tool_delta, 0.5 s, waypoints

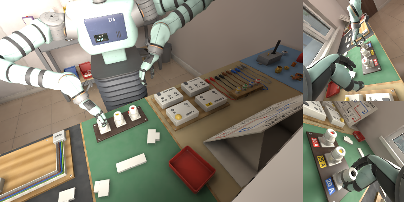R -275 518 442, -1 100 1, 77 1 -64, 42, tips 13 12 105, 18 66 105, 3 66 105. L -53 409 571, 0 100 -1, 60 1 80, 43, tips 12 -12 104, 18 -68 105, 4 -68 105. Base. Camera 584, -6 69 72, 100 9 0

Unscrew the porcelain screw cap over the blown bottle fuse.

R500503499498499538501t500500500i500499500m500499500 L499501500500500500501t500500500i500500500m500500500 B500500500
